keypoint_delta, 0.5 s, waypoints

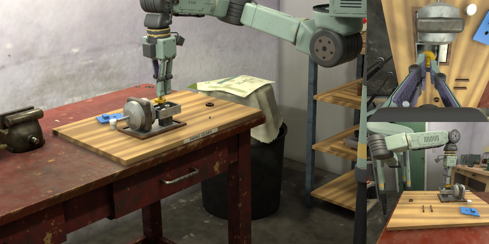R -80 459 1609, 0 100 0, -68 0 73, 6. Base. Camera 588, -1 33 94, 100 4 0

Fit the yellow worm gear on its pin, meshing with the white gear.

R501512501495500504503500495
